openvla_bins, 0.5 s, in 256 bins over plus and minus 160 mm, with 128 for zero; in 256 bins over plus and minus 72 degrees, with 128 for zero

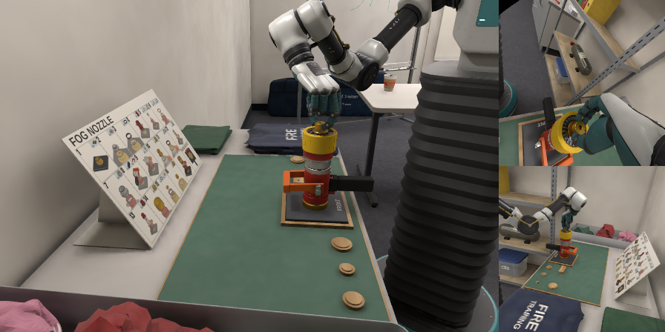R 168 -103 790, 2 91 41, 62 31 -72, 20, tips 15 28 125, 24 63 125, 6 64 126, -10 40 66, -21 39 59. Base. Camera 490, -2 -91 -42

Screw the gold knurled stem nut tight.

128 128 128 131 210 166 3 129 149 122 127 121 125 127 118 124 128 128 124 129 128 126 128 128 128
